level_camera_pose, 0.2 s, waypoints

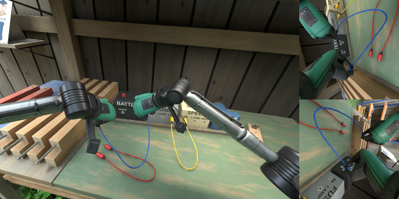R -4 333 445, 0 68 73, -95 22 -21, 4, tips 15 34 124, 16 59 125, 7 45 63, -10 43 56, -22 42 51. L -170 334 368, -55 75 37, -74 -22 -64, 3, tips 15 -35 124, 15 -60 126, 7 -45 63, -10 -43 56, -22 -42 51. Base. Head -18 21. Camera 463, 3 52 86, 100 -6 0
R499583361500568573405522479004t500500500i500500500m500500500r500500500l500500500 L457584342445575537426478436003t500500500i500500500m500500500r500500500l500500500 B500500500 E500500

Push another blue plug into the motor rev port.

R501583361503567574404523483000t501510497i501490496m500500499 L456583347451576543417475449000t502485495i503516494l500501501 B500500501 E501500
